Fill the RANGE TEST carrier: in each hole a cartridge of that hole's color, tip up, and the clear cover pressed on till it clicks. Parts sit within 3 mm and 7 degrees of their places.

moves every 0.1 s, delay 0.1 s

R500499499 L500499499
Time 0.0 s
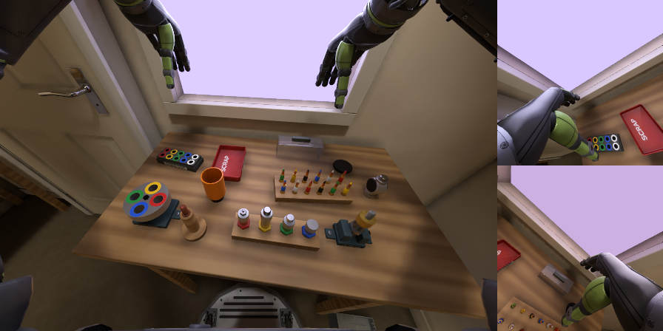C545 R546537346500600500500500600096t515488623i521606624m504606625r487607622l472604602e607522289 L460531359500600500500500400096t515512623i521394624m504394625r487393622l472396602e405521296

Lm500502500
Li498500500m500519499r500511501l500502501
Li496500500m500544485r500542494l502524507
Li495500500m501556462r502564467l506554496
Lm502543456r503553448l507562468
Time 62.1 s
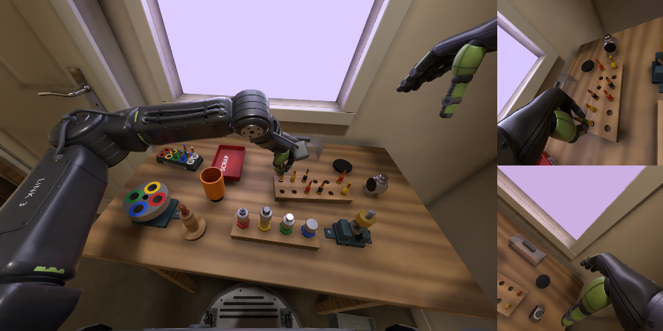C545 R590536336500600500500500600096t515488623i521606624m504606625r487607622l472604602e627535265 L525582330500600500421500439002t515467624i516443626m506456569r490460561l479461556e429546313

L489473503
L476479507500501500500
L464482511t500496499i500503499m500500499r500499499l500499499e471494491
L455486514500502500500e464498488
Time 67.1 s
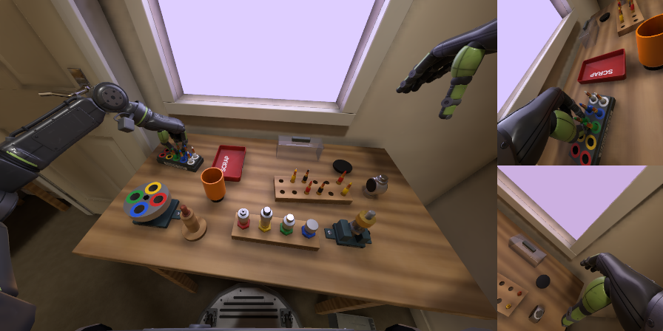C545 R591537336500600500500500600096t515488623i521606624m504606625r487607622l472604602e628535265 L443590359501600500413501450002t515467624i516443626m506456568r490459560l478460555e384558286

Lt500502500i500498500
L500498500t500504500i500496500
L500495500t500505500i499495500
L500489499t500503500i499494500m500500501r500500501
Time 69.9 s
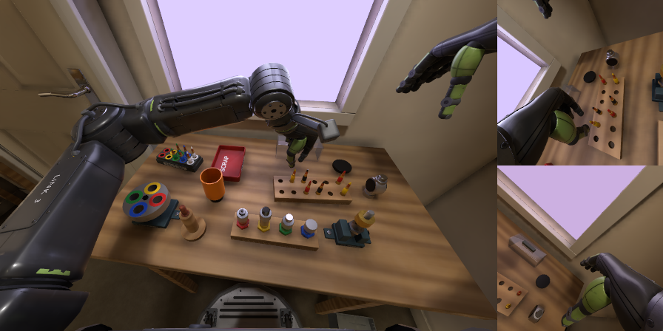C545 R590537336500600500500500600096t515488623i521606624m504606625r487607622l472604602e627535265 L533576330499600500420499440009t515470624i515436626m506456574r490460566l479461559e439545315

hold
hold
hold
hold
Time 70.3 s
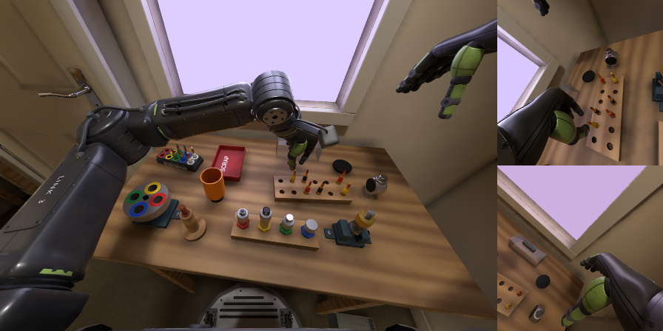C545 R590537336500600500500500600096t515488623i521606624m504606625r487607622l472604602e627535265 L534577330500600500420499440009t515470624i515436626m506456574r490460566l479461559e439546315

hold
L498505499
L499512498
L499519498
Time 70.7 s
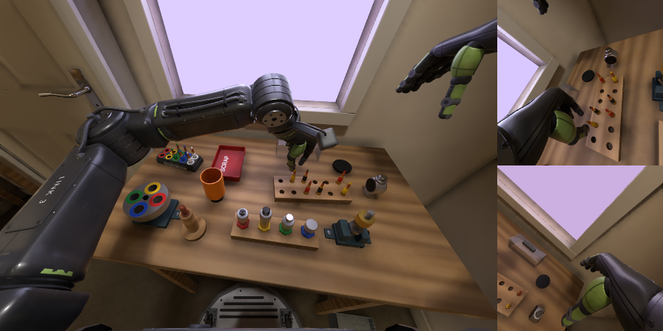C545 R590537336500600500500500600096t515488623i521606624m504606625r487607622l472604602e627535265 L534580330500600500420499440009t515470624i515436626m506456574r490460566l479461559e438547315

L499523499
L499521499
L499515499t500497500i500504500
L499508499t500495500i500506500
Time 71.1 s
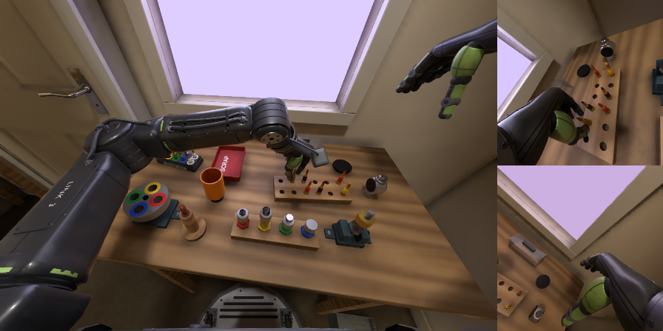C545 R590537336500600500500500600096t515488623i521606624m504606625r487607622l472604602e627535265 L534588329500600499420499440009t515470624i515436626m506456574r490460566l479461559e438552315

L499503499
Lt500496500i501506500
Lt500496500i501506500
Lt500499500i500504499
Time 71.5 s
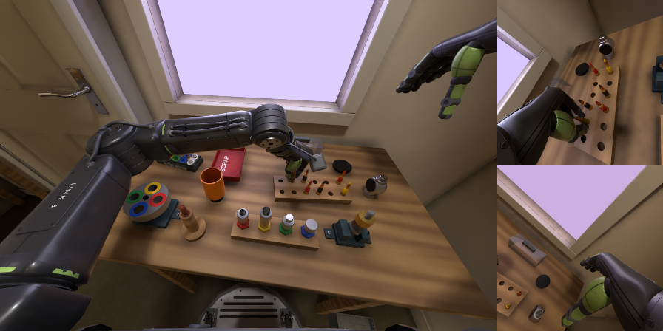C545 R590537336500600500500500600096t515488623i521606624m504606625r487607622l472604602e627535265 L534590329500600500420500440002t515466625i516441626m506456574r490460566l479461559e438553315

Lt501496499i501505498m500500498r500500498l500500499
L499499499m500500497r500500497l500500498
L499493499t501492498i501507498m500500497l500500497
L499485499m500500497r500500497
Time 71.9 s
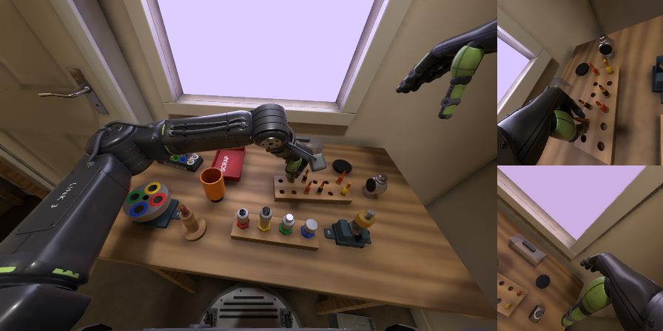C545 R590537336500600500500500600096t515488623i521606624m504606625r487607622l472604602e627535265 L533589329500600499420499440001t515466625i516443626m506456572r490460563l479461557e438553315

L499475499
L499468499
L494468500500499500500m500500498r500499499l500499499
L487473503
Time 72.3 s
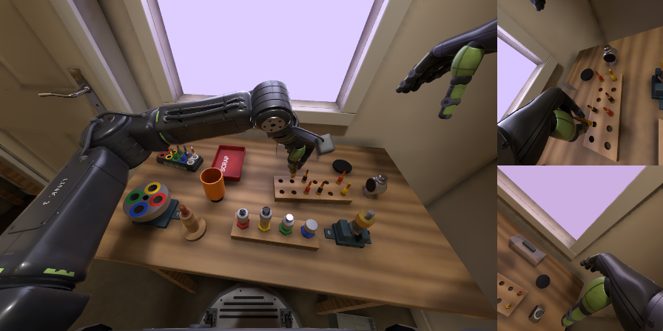C545 R590537336500600500500500600096t515488623i521606624m504606625r487607622l472604602e627535265 L533579329500600500420500440001t515466625i516443626m506456570r490460562l478461556e438548315

L473478507500498500500
L460482509500497499500
L452486511500496499500e460497491
L449489512500496500500e458497488
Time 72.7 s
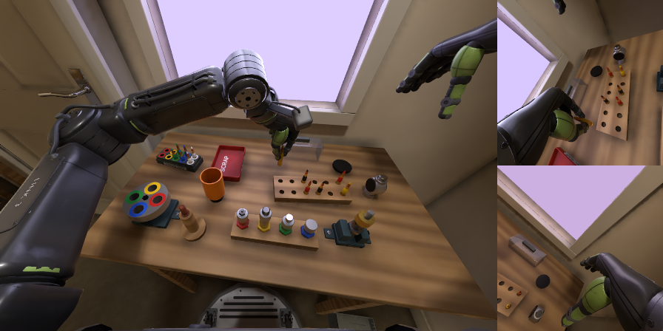C545 R590537336500600500500500600096t515488623i521606624m504606625r487607622l472604602e627535265 L517569334501600500423500436001t515466625i516443626m507456568r490459561l478460555e425544312

L449490512500496500500
L449492512501496500500
L448495512500496500500
L447496512500497500500
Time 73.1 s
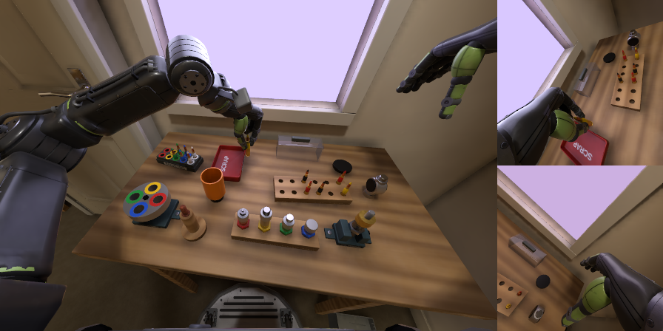C545 R590537336500600500500500600096t515488623i521606624m504606625r487607622l472604602e627535265 L495566339501600500427501431001t515466625i516443626m507456568r490459561l478460555e407546305

L447497513500497500500
L448498512500496500500
L448499512500496500500
L448500512500496500500e472503475
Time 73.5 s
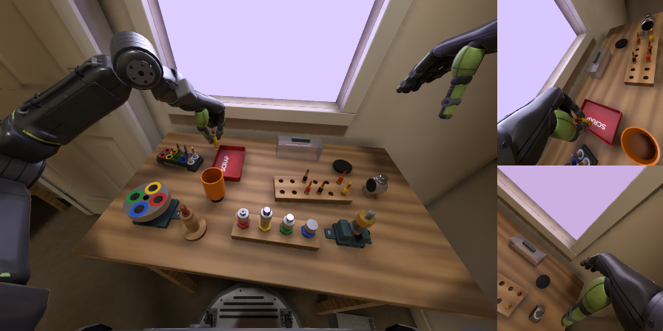C545 R591537336500600500500500600096t515488623i521606624m504606625r487607622l472604602e627535265 L473566345501600501431501428001t515466625i516443626m507456568r490459561l478460555e393549295

L448501512500496500500
L448502512501496500500
L448505513500496500500
L449508513500496500500
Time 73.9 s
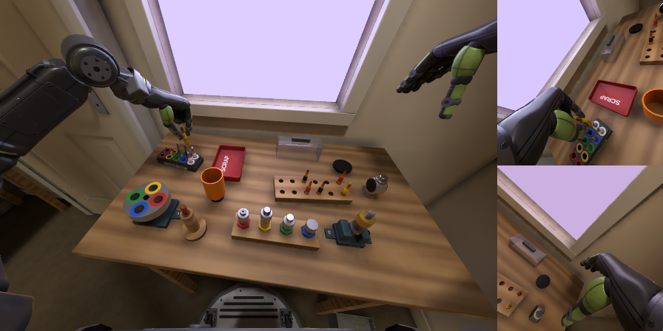C545 R591537336500600500500500600096t515488623i521606624m504606625r487607622l472604602e628535265 L450567351502600501436502424001t515466625i516443626m507456568r490459561l478460555e383551285

L456512510500497500500
L465515507501497501500
L478519504
L491523501
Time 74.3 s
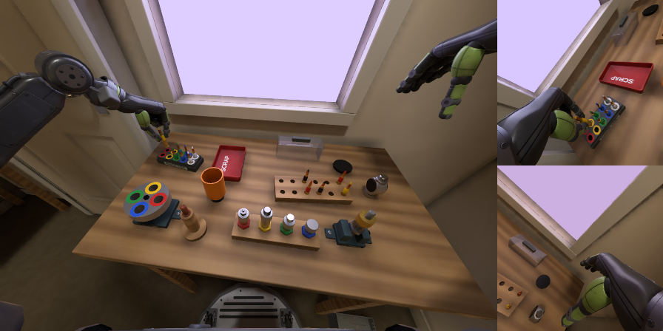C545 R591537336500600500500500600096t515488623i521606624m504606625r487607622l472604602e628535265 L435574355502600501439502421001t515466625i516443626m507456568r490459561l478460555e379554278

L498521500500500500500
L501517499
L501509499
L500502499
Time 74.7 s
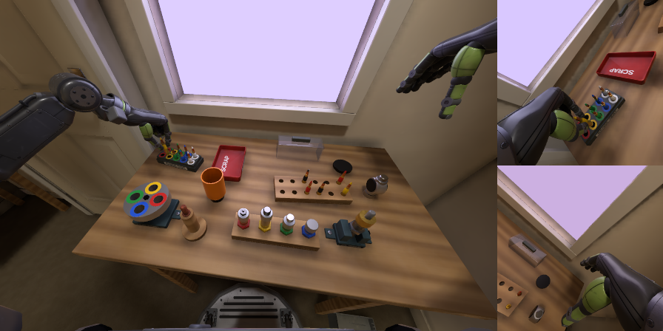C545 R591537336500600500500500600096t515488623i521606624m504606625r487607622l472604602e628535265 L434582355502600501439502421001t515466625i516443626m507456568r490459561l478460555e378557277

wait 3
L500500498
hold
L500501498
L500502499
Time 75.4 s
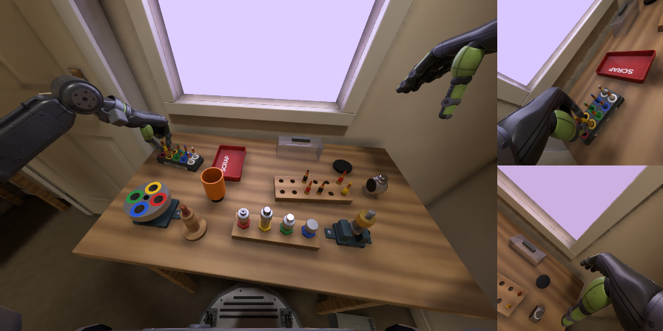C545 R591537336500600500500500600096t515488623i521606624m504606625r487607622l472604602e628535265 L434583355502600501439502421001t515466625i516443626m507456568r490459561l478460555e378557276

L500502499
L500502500
L500503500
L500504499
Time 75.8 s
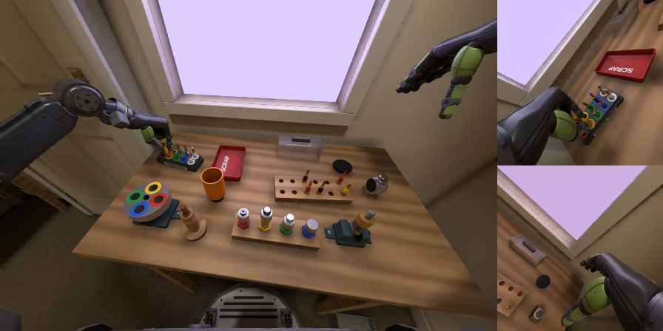C545 R591537336500600500500500600096t515488623i521606624m504606625r487607622l472604602e628535265 L434584355502600501439502421001t515466625i516443626m507456568r490459561l478460555e378558276

L500504499
L499503499
L500504499
L500504499
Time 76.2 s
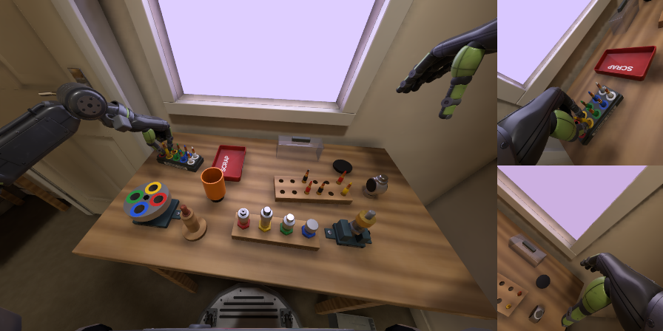C545 R591537336500600500500500600096t515488623i521606624m504606625r487607622l472604602e628535265 L434586355502600501439502421001t515466625i516443626m507456568r490459561l478460555e378559276

L500504499
L500504499
L500504499
L500504499
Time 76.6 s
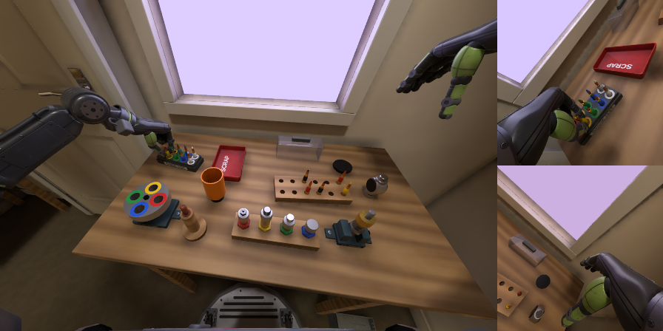C545 R591537336500600500500500600096t515488623i521606624m504606625r487607622l472604602e628535265 L434589355502600501439502421001t515466625i516443626m507456568r490459561l478460555e377559275

L500503499
hold
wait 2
L500499499t500496499i500504499
L500500499t500499500i500501500
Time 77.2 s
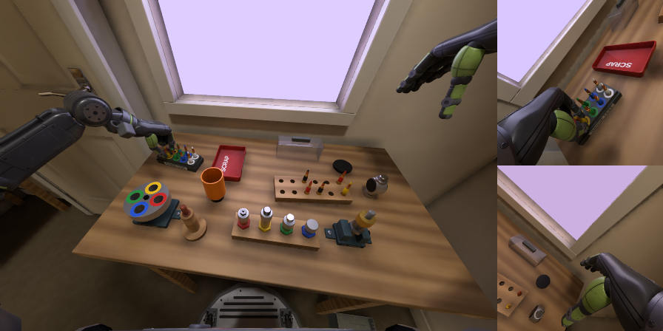C545 R591537336500600500500500600096t515488623i521606624m504606625r487607622l472604602e628535265 L434590355502600501439502421001t515466625i516443626m507456568r490459561l478460555e377560275

L499499499t500502500i500498500
L499497499t500504500i499496500
L500491499t500507500i499492499m500500501r500500501l500500501
L500484499t500505499i499494499m500500502r500500502l500500502
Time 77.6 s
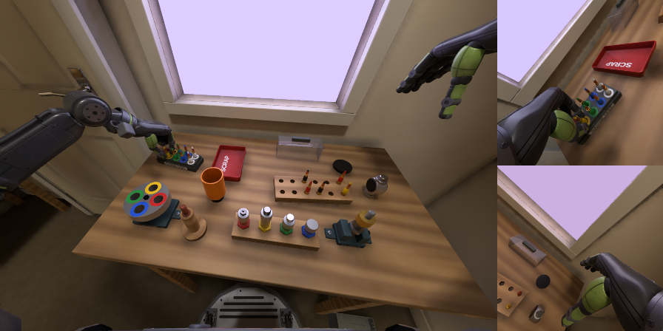C545 R591537336500600500500500600096t515488623i521606624m504606625r487607622l472604602e628535265 L434590355502600501439502421004t515468625i516441626m507456568r490459561l478460555e377560275

L501477499t501501500m500501503
L503473499i500499500m500501504r500500502l500500502
L512474497500501500500r500500502
L524477495500503500500t500499500i500501500
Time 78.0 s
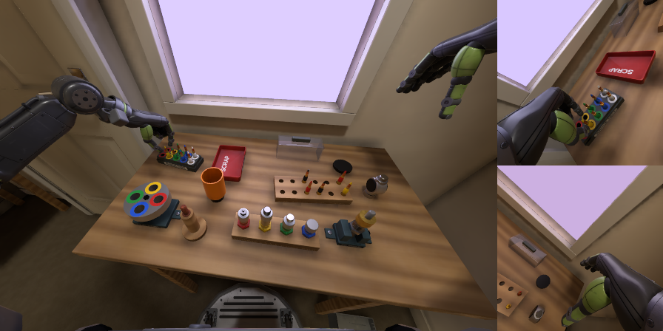C545 R591537336500600500500500600096t515488623i521606624m504606625r487607622l472604602e628535265 L435579355502600501439502421010t515471625i515435625m507457572r490459563l478460557e379557278

L537480492500504500500i500501500m500499502r500500502l501500501
L545483490500505500500
L549487489500506500500e517491523
L550489489500506500500l500501501
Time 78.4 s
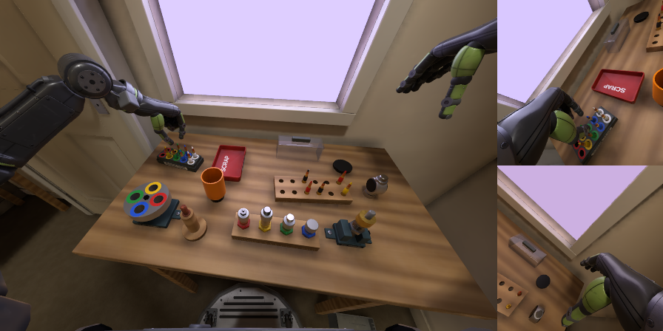C545 R591537336500600500500500600096t515488623i521606624m504606625r487607622l472604602e628535265 L449572352502600501434502425009t515470625i515436625m507457574r490459565l479460558e383555285

L550491489500506500500
L549492489500505500500
L549494489500505500500
L550494489500506500500
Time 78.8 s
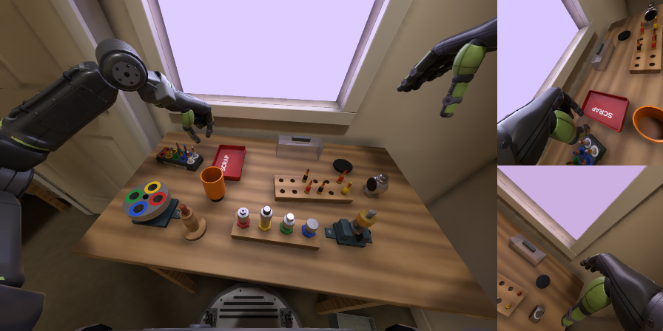C545 R591536336500600500500500600096t515488623i521606624m504606625r487607622l472604602e627535265 L471568348501600501428501430009t515470625i515436625m507456574r490459566l479461559e393551295

L550495488500506500500
L549496488500506500500
L549496489500505500500
L549496490500505500500e537491517
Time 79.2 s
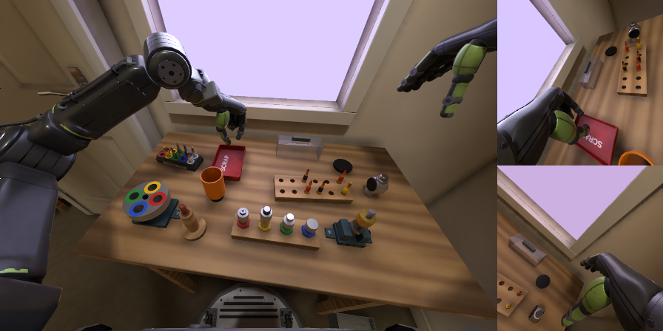C545 R591536336500600500500500600096t515488623i521606624m504606625r487607622l472604602e627535265 L493566343500600500422501437009t515470625i515436625m507456574r490459566l478461559e407548305

L549498489500506499500e539492515
L549499488500506499500e540494513
L549499489500506500500e543495511
L549499489500505500500e543494508
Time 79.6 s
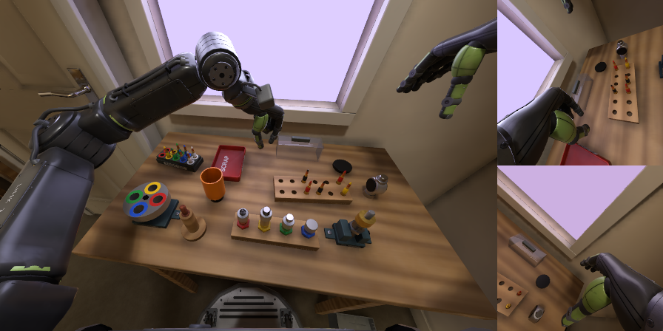C545 R590537336500600500500500600096t515488623i521606624m504606625r487607622l472604602e627535265 L518567338500600500416500445009t515470625i515436625m507456574r490459566l478461559e429545313

L549501489500505500500e542495505
L549501489501506499500
L549503488501506499500
L549505488500506500500e542486496
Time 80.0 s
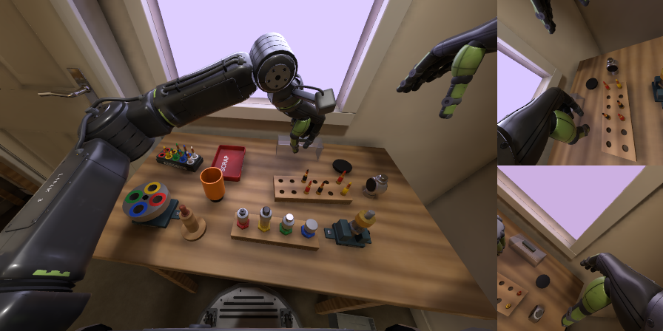C545 R590536336500600500500500600096t515488623i521606624m504606625r487607622l472604602e627535265 L540567333500600500412500453009t515470625i515436625m507456574r490459566l478461559e449543315

L548506489500505500500e540475492
L545508490501505499500e537475489
L537511491501504499500e532483489
L527513494500503499500e526494492
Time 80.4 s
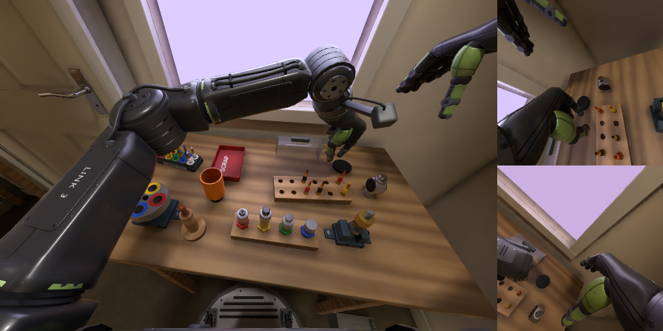C545 R590537336500600500500500600096t515488623i521606624m504606625r487607622l472604602e627535265 L559570329499600500409499459009t515470625i515436625m507456574r490459566l478461559e462535312

L515513496e515501496
L506512498e506505499
L501506499e503505500
L499501499
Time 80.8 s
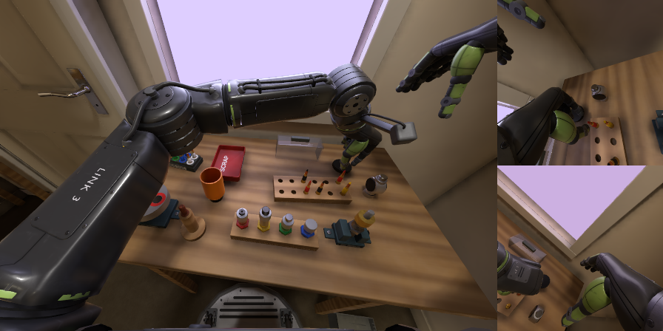C545 R590537336500600500500500600096t515488623i521606624m504606625r487607622l472604602e627535265 L567577328500600499408500462009t515470625i515436625m507456574r490459566l478461559e469535310

hold
hold
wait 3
L498499499
hold
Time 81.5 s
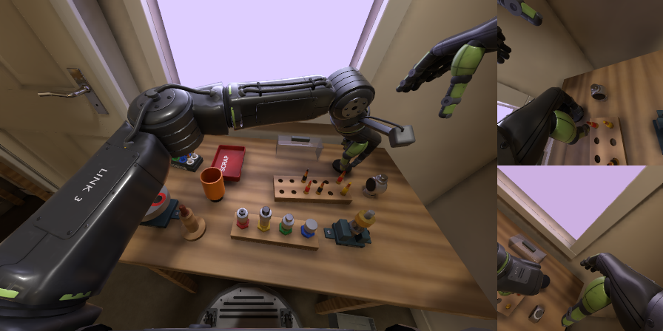C545 R590536336500600500500500600096t515488623i521606624m504606625r487607622l472604602e627535265 L567577328500600500408500462009t515470625i515436625m507456574r490459566l478461559e469535310

hold
hold
L498502499
L498509500
L499517500
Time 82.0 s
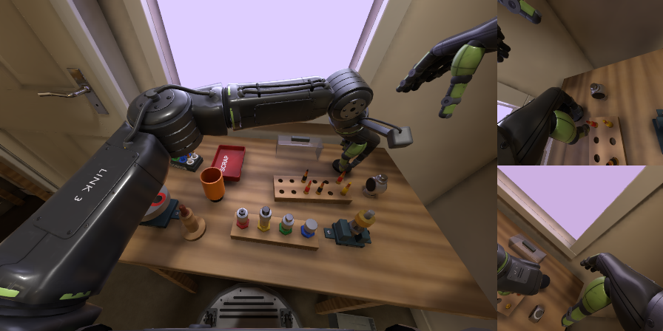C545 R590536336500600500500500600096t515488623i521606624m504606625r487607622l472604602e627535266 L567579328500600500408500462009t515470625i515436625m507456574r490459566l478461559e468536310

L499523500
L499522499
L499516499
L499509498t500495500i501505500
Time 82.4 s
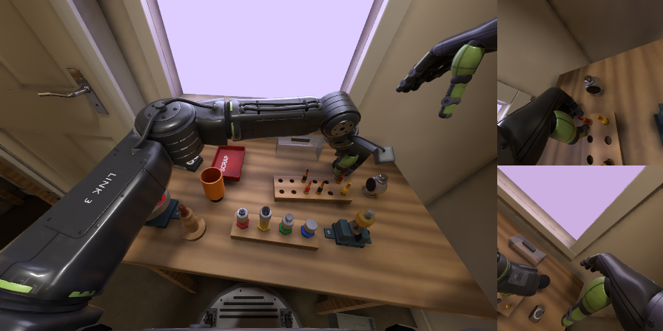C545 R590536336500600500500500600096t515488623i521606624m504606625r487607622l472604602e627535265 L567587328500600499408500462009t515470625i515436625m507456574r490459566l478461559e468540311

L499504499
L499501499t500495500i501505500
Lt500495500i500505500
Lt500495500i500505500
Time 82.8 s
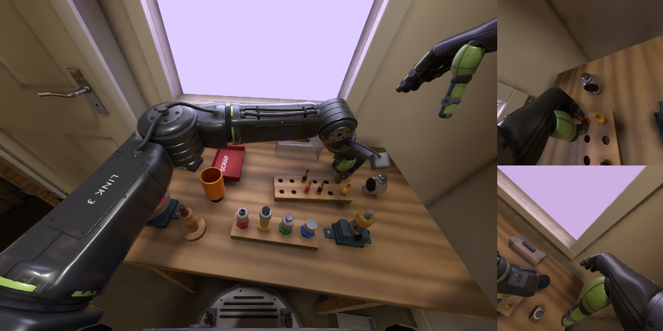C545 R590536336500600500500500600096t515488623i521606624m504606625r487607622l472604602e627535265 L567590328500600500408500462002t515465625i516441626m507456574r490459566l478461559e468542312

Lt500497499i500503499
Lt501496498i501504498m500500497r500500498l500500498
L499495499r500500497
L499488499t500493498i501506498m500500497l501500497
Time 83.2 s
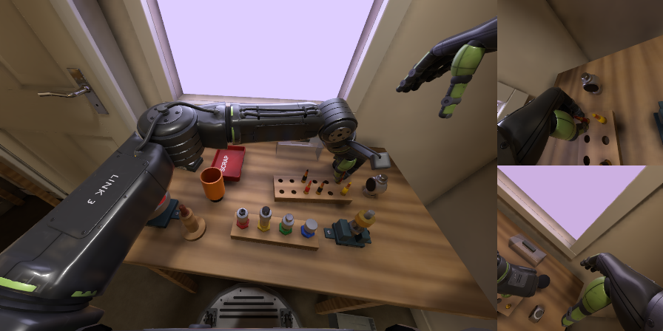C545 R590536336500600500500500600096t515488623i521606624m504606625r487607622l472604602e627535265 L567589328500600500408500462001t515465624i516442626m507456573r490459565l478461559e468541311

L499478499t500494499m500500497r500500497
L499469499
L495467500m500500497l500499499
L489471502
